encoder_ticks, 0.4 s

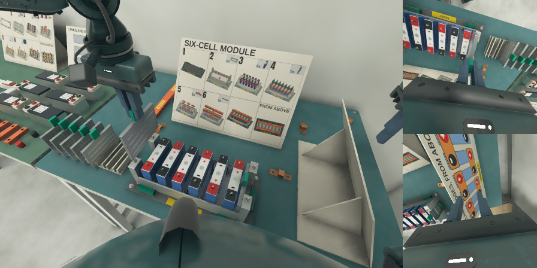R joints 97 93 -75 124 -78 108 -117, 302 -400 232, 0 0 -100, -49 -87 0, 33. L joints 127 31 -114 106 -61 79 41, 416 112 242, 1 0 -100, 42 91 0, 8. Torso joints 405. Base. Head -5 47. Camera 109 -6 492, 68 -6 -73, -8 -100 0
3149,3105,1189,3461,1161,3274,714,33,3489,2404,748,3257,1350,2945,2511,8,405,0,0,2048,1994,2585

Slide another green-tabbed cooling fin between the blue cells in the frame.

3151,3104,1191,3460,1163,3276,714,33,3498,2247,797,3253,1396,2902,2645,0,403,0,0,2048,1994,2585
